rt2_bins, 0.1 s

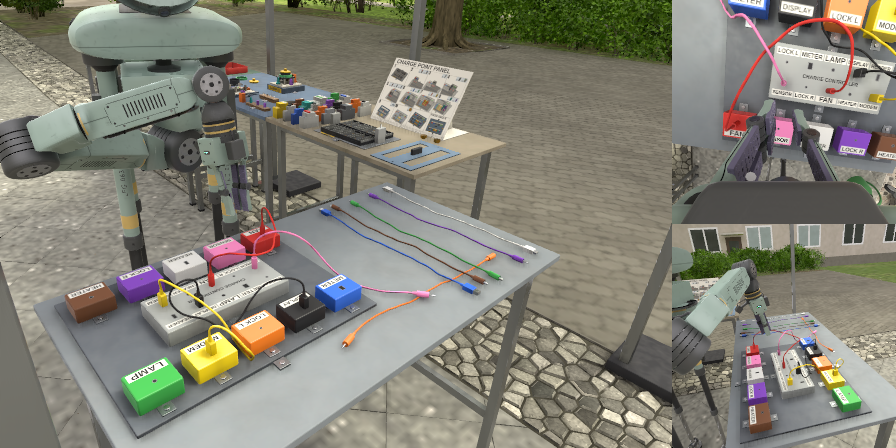R 523 89 179, 19 11 -98, 49 -87 0, 22. Base. Camera 1465 -74 628, -82 34 -46, 37 93 3

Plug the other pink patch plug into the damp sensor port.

0 135 138 139 124 137 107 203 128 128 128
